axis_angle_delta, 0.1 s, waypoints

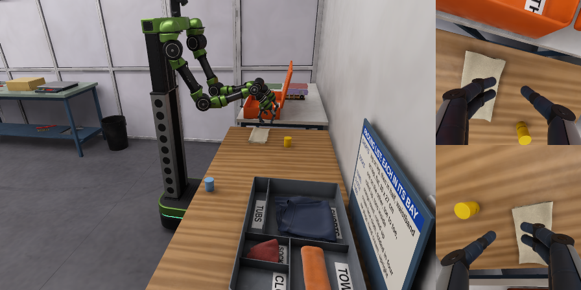R 644 -47 161, 11 1 -99, -99 5 -11, 40, tips 0 -29 145, 12 28 146, -12 28 146. L 647 156 160, 9 8 -99, 98 17 10, 40, tips 0 29 145, 12 -28 146, -12 -28 146. Base. Camera 819 -1879 849, -25 87 -42, 96 26 -5

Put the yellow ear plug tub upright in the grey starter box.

right position: 0.1 -0.3 -0.1; rotation: 0.88 -0.45 -0.14 0.3; gripper: 4.0; thumb: 0.0 0.0 0.0; index: 0.0 0.1 0.0; middle: 0.0 0.0 0.0
left position: 0.1 -0.4 0.0; rotation: 0.51 -0.85 -0.13 0.5; gripper: 4.1; thumb: 0.0 0.1 0.0; index: 0.0 0.0 0.0; middle: 0.0 0.0 0.0
base: 2.3 -7.2 4.3
